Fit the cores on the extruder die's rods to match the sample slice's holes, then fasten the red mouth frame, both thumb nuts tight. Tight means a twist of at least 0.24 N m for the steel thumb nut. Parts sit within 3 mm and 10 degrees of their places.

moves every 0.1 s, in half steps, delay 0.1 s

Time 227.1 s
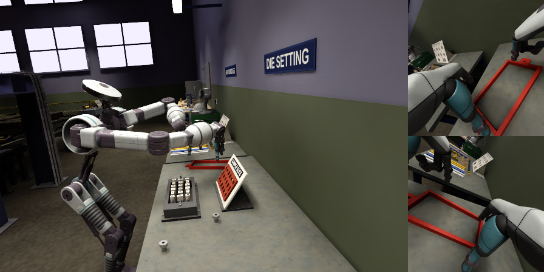C513 R516644691500600501526500597083t522486652i522624654m508555593e430588589 L470638715505600500444503417085t521514652i521371652m509445593e419556797

R532518551499494498500 L491536500498464505500e527514474
R529526546499492498500 L492538502498464505500
R523526535499494498500 L492538502500468504500
R515526524 L492538502500474504500
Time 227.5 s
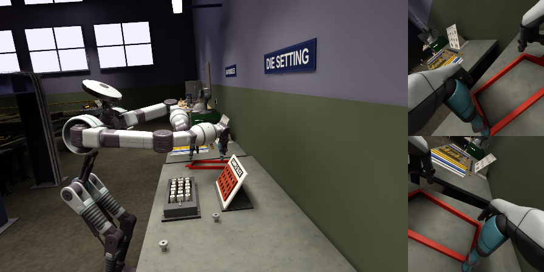C513 R523648701500600500521500598083t522486652i522624654m508555593e432590608 L468646715502600500468500405085t521514652i521371652m509445593e424560792

R507520510 L496528500501484502500
R504510503 L497514499
L499504498500500500500
L500500500
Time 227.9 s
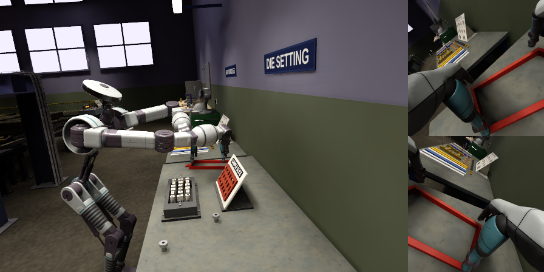C513 R525652705500600500520500598083t522486652i522624654m508555593e432592615 L467652716500600500481500402085t521514652i521371652m509445593e427563789

hold
hold
L500500500
R499500498
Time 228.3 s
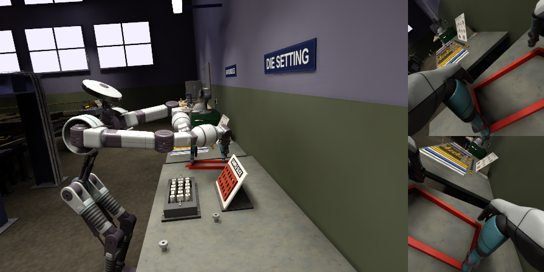C513 R525652705500600500520500598083t522486652i522624654m508555593e432592615 L467652716500600500480500402085t521514652i521371652m509445593e426563789

hold
hold
Lt500501500i501497500m500500502
Lt501509496i503488495m499493518
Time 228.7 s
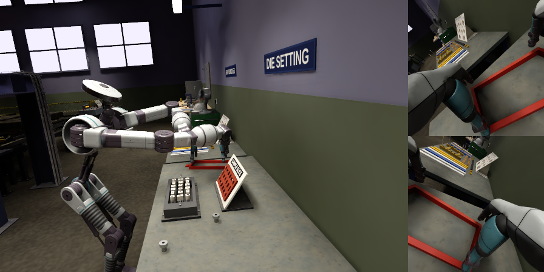C513 R525652704500600500520500598083t522486652i522624654m508555593e432592614 L467652716500600500480500402085t521514652i521371652m509445593e426563789

Lt499519490i505479488m497462542
Lt500525483i507476482m497422541
Lt501520484i506481483m499413518
Lt502512488m500439498
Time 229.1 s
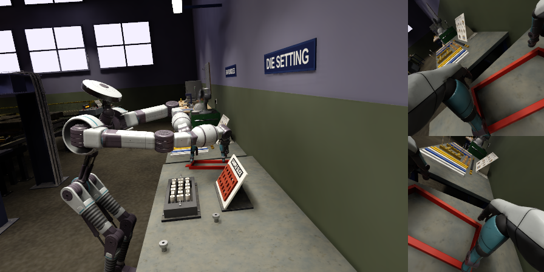C513 R525653704500600500520500598083t522486652i522624654m508555593e432592614 L467652716500600500480500402119t521532642i526351641m505408636e426563789

Lt498505494
Lt499502497m500486495
hold
hold
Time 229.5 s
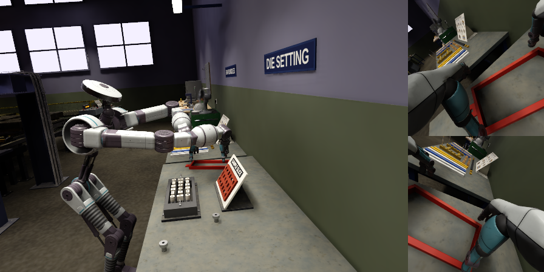C513 R525653704500600500520500598083t522486652i522624654m508555593e432592614 L467652716500600500480500402119t521544630i530340630m506345634e426563789

hold
hold
Ri500506498
Rt500494498i501514495m499503511
Rt499483492i503521490m498525536
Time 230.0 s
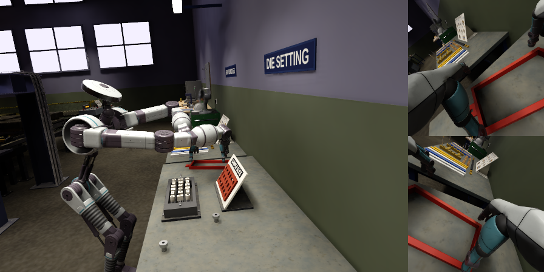C513 R525653704500600500520500598084t522486652i522626654m508555593e432592614 L467652716500600500480500402119t521544630i530340630m506340632e426563789

Rt500476485i506528481m497571545
Rt500477482i507523480m498593525
Rm500576501
Rt498493493
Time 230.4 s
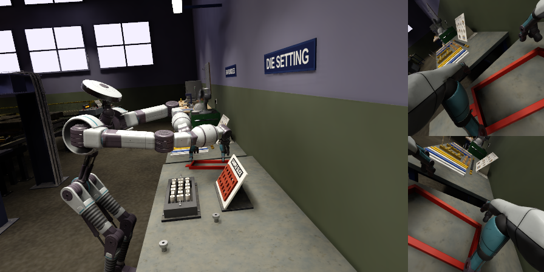C513 R525652704500600500520500598119t522460635i529656635m505636640e432592614 L467652716500600500480500402119t521544630i530340630m506340632e426563789

Rt500497496m500514494
hold
R500508500t501503501i500498503m500498503 L501506502t501497502i500503503m500502503
R501524502500498500500t500507505i500494506m500493507e498506513 L505524502t501494506i500506506m500506506
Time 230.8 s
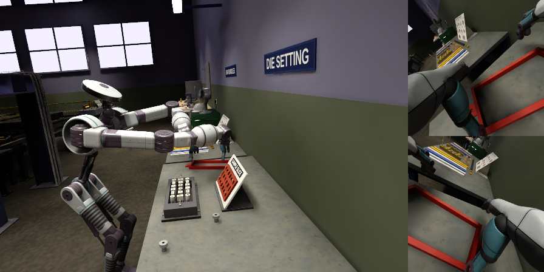C513 R525653704500600500520500598119t521455630i530659630m506660632e432592614 L467652716500600500480500402119t521544630i530340630m506340632e426563789

R501540502t500509510i500491509m500490510e496514518 L508540502t500491510i500509509m500509509
R503548501t500511509i500489509m500490509e495520516 L505546502t500489509i500510509m500511509
R501546502t500511509i500489509m500489509 L500542500t500488508i500511509m500511509
R501532502t500510506i500489508m500489508 L500532500t500490505i500511508m500511508
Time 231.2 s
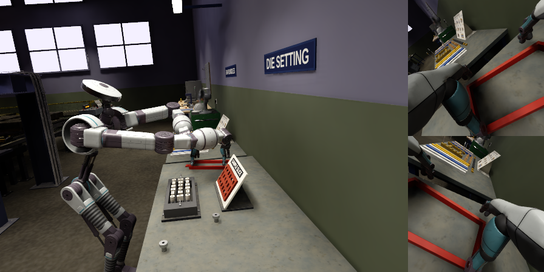C513 R525661705500600500519500598119t521467640i530649641m506648643e431594617 L468660716500600500480500402119t521533640i530351641m506351642e428566788

R500520500i500489508m500489507 L500520500t500494504i500511508m500511508
Rt500499500i500489507m500489506 Lt500500502i500511507m500511507
Rt500491494m500499500 Lt500509495
Rt501501500i500495501m500498499 L500504500t499500499i500507502m500502499
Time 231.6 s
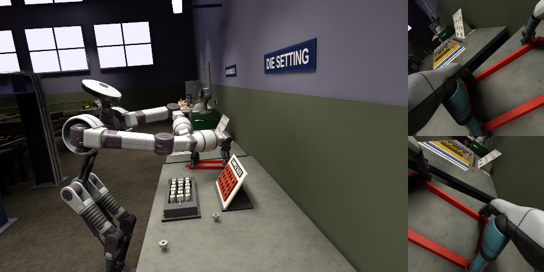C513 R525664705500600500519500598119t521470643i530639649m506637651e431597619 L468663716500600500480500402119t522530644i530361649m506362652e428568788

Rt500514506i500488503m500494500 Lt499486505i499511502m500503498
Rt500526510i500482503m500490501 Lt501475510i499519504m500509499
Ri499482504 Li499519505m500510501
Rt500526508i499476507m500485504 Lt501475508i500524507m500515504
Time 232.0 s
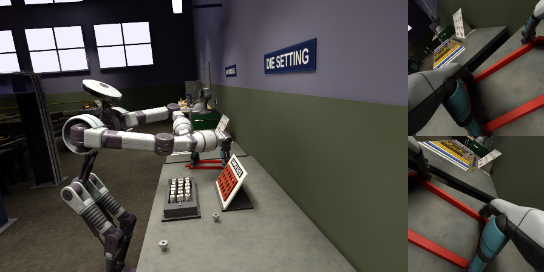C513 R525665705500600500519500598119t522472644i530636649m506636650e430597619 L468664716500600500481500402119t521528644i530364649m506364650e428569788

hold
Rt500525507 Lt500476507
hold
hold
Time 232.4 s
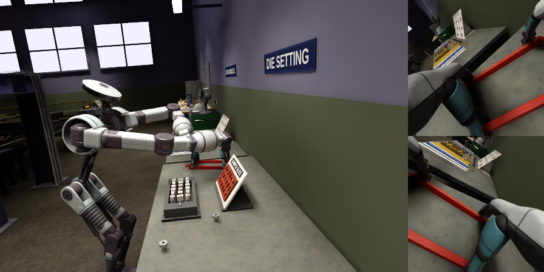C513 R525664705500600501519499598119t522473645i530637650m506636652e430597619 L468663716500600501480501402119t522527645i530363650m506364651e428569788

hold
Rt499524506i499474506
Lt499477506i499525506
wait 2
R502484499 L502482499
R500464496498502501500t499522506i499473507 L501462497t499479506i499526507e496478505
R493442483500506500500 L495442491500504500500e494466506
R482430467500510500500 L487428484500510500500e493466504
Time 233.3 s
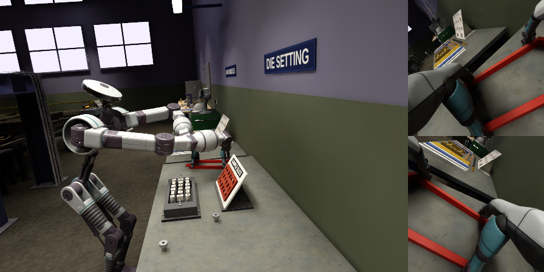C513 R526663704500600500519500598119t522473645i530637649m506636652e431596617 L469661716500600500480500402119t522527645i530363650m506364651e428567788

R473428449500514500500 L481432474500512500500e497470499
R468444440500516500500 L478450468500514500500
R469462435500516500500e490476392 L481466465500516500500
R472468436501516502500e484474399 L483470464500516500500
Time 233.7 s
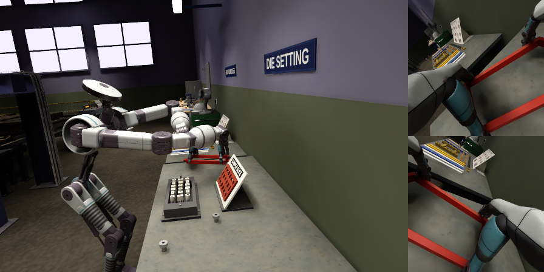C513 R521651695501600499528500596119t522473645i530637650m506636652e431591597 L465650712500600500471500404119t522527645i530363650m506364652e427561788

R471470434501516502500e481476406 L483470464500516500500t498480505
R468470433501516502500t499521506i499472507e479478411 L480472463500516500500
R468468433501518502500e477476415 L481474460500514500500
R467474434501516502500e475474420 L483476459500514500500
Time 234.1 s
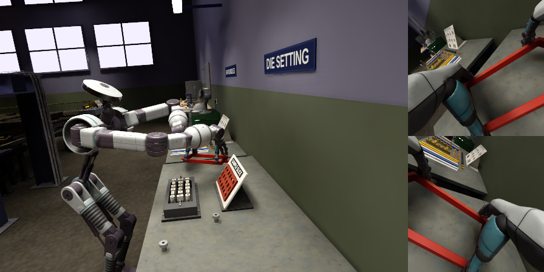C513 R516646681500600500539500592119t522473645i530637650m506636652e427586577 L462645704500600500460500408119t522527645i530363650m505364652e429559785

R468478431500516500500e472476422 L485476460500516500500i500527506m501515502
R470476432500516500500e468478424 L485478460500516500500
R468478431501516502500e469480430 L484480458498516501500
R468480431499516503500e466480432 L486480457498516501500e514484472
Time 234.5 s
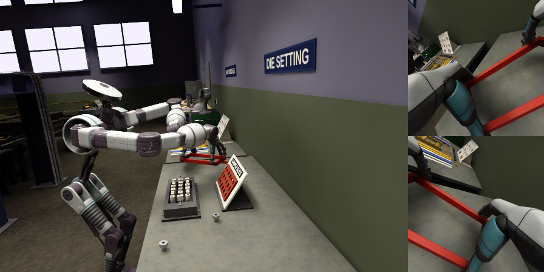C513 R509643666500600500550500587119t522473645i530637650m505635652e421581560 L459642696500600501450501414119t521527645i530363650m506364652e432556780

R468478433500516500500e465478435 L488478457500516500500t498482505e516468466
R468480433500516500500e460480435 L488480457500516500500e513454461
R468482431500516500500t499520505i499471506e460482438 L488480457500516500500e511462462
R468482431498516501500e459482440 L490482456498516501500e512476467
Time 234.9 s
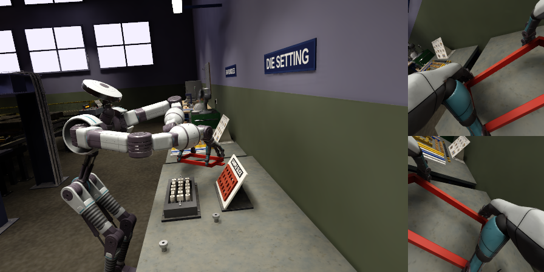C513 R503640652500600500559500580119t521473645i530636650m505635652e412578546 L456639687500600501440501420119t521527645i530364650m506364652e435551772

R468482431498516501500e457484441 L490482456498516501500e515486469
R468480433500516500500i500473506e454484443 L491482455498516501500e512488468
R468482433500516500500e453486446 L491484455500516500500e513488466
R468484431501516502500e452488449 L492486452500518500500t498483505i499527507m500516502e512490467
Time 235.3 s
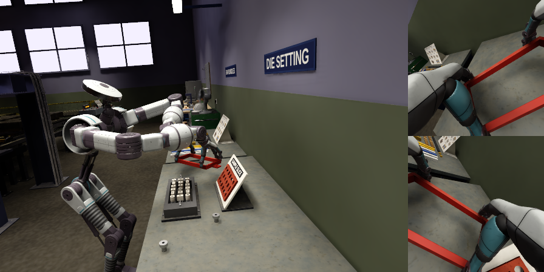C513 R497638637500600500569500573119t522473645i530636650m505635652e403575533 L454637678500600500431500427119t521527645i531364650m506364652e438547765

R468484431501516502500i499471506e450488450 L494484451498518501500e510490467
R468484433498516501500e449488452 L494484451498516501500e510490467
R468484433498516501500e448490453 L494484451497516499500e510490463
R468484433500516500500e446492454 L494486451498516501500e511492465
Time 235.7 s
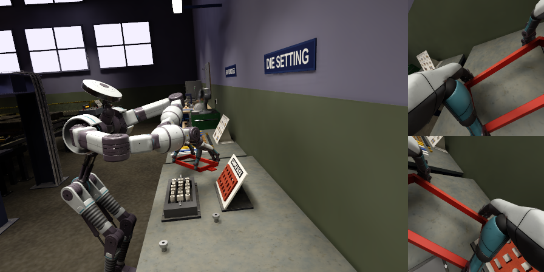C513 R490637622500600500577500564119t521473645i530636650m505635652e392573522 L453635668500600501423500436119t521528645i530364650m506365652e441545757

R468486431500516500500e445492457 L495488448498516501500e510492460
R468486431500516500500e444492460 L495488448500516500500e510492460
R468488431500516500500t500518505e442494461 L497486447500518500500e510494463
R468488433500516500500e442496463 L497488447498516501500t499484504i500528506m500515502e507494462
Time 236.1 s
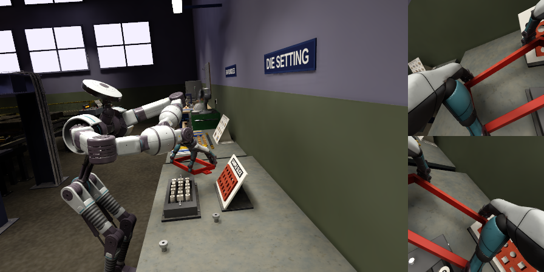C513 R484635608500600500584500555119t521473645i530636650m505635652e380572513 L452634657500600501416501446119t521528645i530364650m506365652e443544749

R470486432500516500500e443496465 L496488446498516501500e509494461
R470486432500516500500e442496468 L497488445498516501500e507494458
R468488433500516500500e441496470 L497490445498516501500e506496460
R468488433498516501500e442498472 L499490444498516501500e506496460
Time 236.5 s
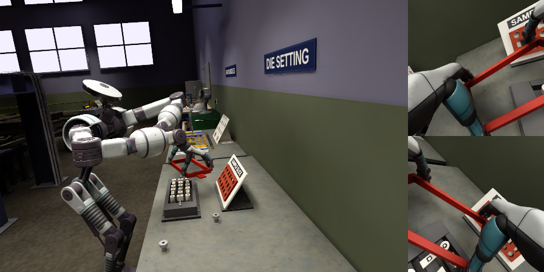C513 R477634593500600500590500544119t521472645i530636650m505635652e367572506 L452633646500600501410500456119t521528645i530364650m506365652e445543740

R468488433498516501500e440498473 L498490442498516501500e506498460
R468490433500518500500e438498474 L498490442498516501500e505498459
R470490432500516500500e438500477 L500490441497516499500e503500460
R469492430499516498500t500517505i499470507m501486502e439500479 L499492439497516499500e504498457
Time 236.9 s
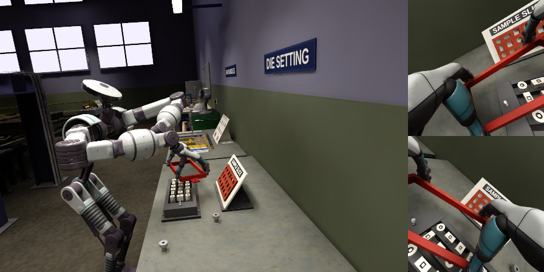C513 R471634578499600500594501533119t521472645i530636650m505635652e354572500 L452633634500600501406500467119t521528645i530364650m506365652e446543731

R469492430499516498500e439500480 L501492438500516500500e505498454
R468494433500516500500e441500484 L501494438500518500500e503502455
R468496433500516500500e442502486 L501496438498516501500e503504460
R468498433498516501500e446502488 L501498438498516501500
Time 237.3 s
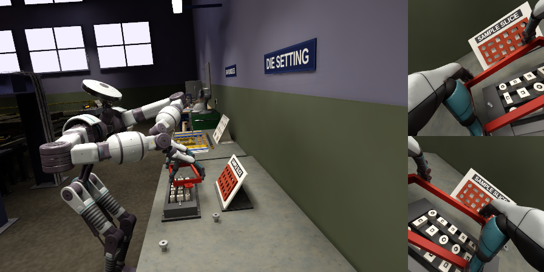C513 R464634563500600500598500522119t522472645i529636650m505635652e341572496 L452633621500600501402501479119t522528645i530364650m506365652e447543722

R469502435498516501500e447504490 L501502438498516501500e505528459
R471504438500516500500i500469507e450504491 L500504441498514501500e508532459
R479512452500510500500e462504493 L498512454498510501500e507522467
R487510471497506499500e478502496 L496512471497506499500i499529507e505510475
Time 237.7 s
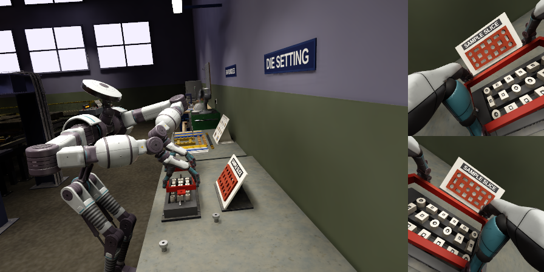C513 R458636549499600501599501510119t521472645i530636650m505635652e329573494 L453635608500600501401500490119t521528644i530364650m506365652e448548713

R493504488e490502499 L498506488e501508488
Re497500499 Le501502497
R500492504500500500500
hold
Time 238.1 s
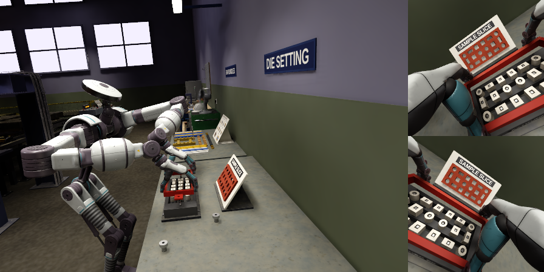C513 R456639545500600500600500507119t521472645i530636650m506635652e326574493 L453638603500600500400500493119t521528644i530364650m506365652e449550709

hold
hold
R500496504 L497494504
R500500509 L497498506
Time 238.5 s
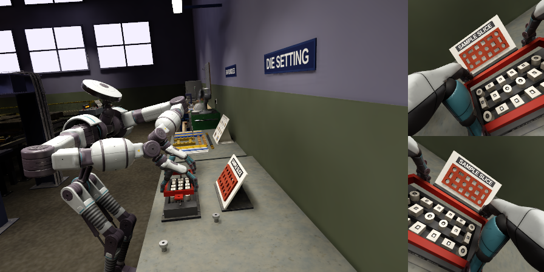C513 R456639545500600500600500507119t521472645i530636650m506635652e326574493 L453638604500600500400500493119t521528644i530364650m505365652e449550710

R501502511 L498502508
R502504508 L498502505
R502504504 L499502503
R499504503 L498504501
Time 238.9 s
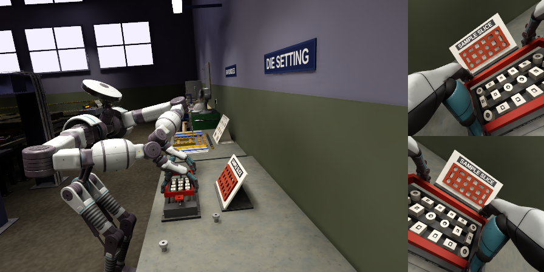C513 R457641546500600500600500508119t521472645i530636650m506635652e327574493 L453639605500600500400500493119t521528645i530364650m505365652e449551710

R499502503 L496504502i500530507m501516503
R499504503 L496504502
R500504504 L496504502e499498494
R500504504 L496504502
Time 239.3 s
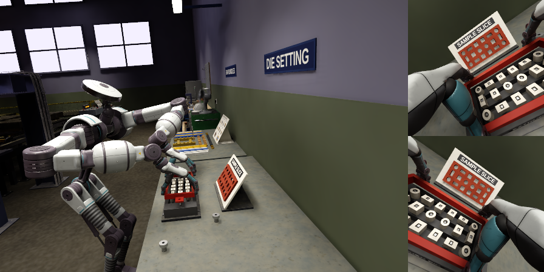C513 R457643546500600500600500507119t521472645i530636650m506635652e327575493 L453642605500600500400500493119t522528644i530364650m506365653e449553710

R499504503 L496502500
R499502503 L496502502
R500500504 L496500502
L498496501
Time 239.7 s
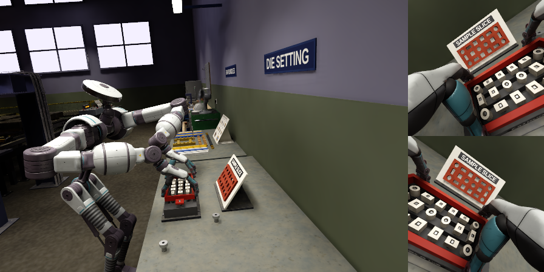C513 R457645546500600501600500508119t521472645i530636650m506635652e327576493 L453644605500600500400500493119t522528644i530364650m506365653e449554709

Rt501517505i498468506
R499492503
hold
R501494502 L498494501
R501500502e508494502 L498498501
R501504502 L498502501
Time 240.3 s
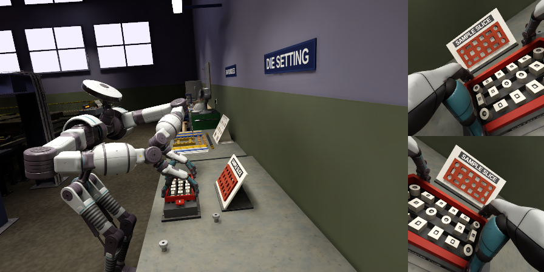C513 R457646546500600500600500508119t521472644i530635651m506635652e328576493 L453645605500600500400500493119t522528644i530364650m506365653e449554709

R502506504 L498504501
R500510504 L496510502
R501506502 L498508501
R501502502 L498502501
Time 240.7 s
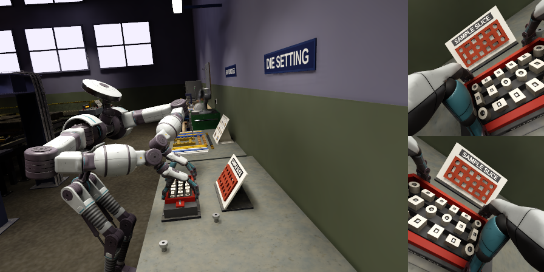C513 R457649546500600500600500508119t522472644i530635651m506634652e328576494 L453648604500600500400500493119t522528644i530364650m506365653e450555709

R499502503498500501500
L498500501
hold
Ri499473506m500488502 Lt498484505i500527506m500515502
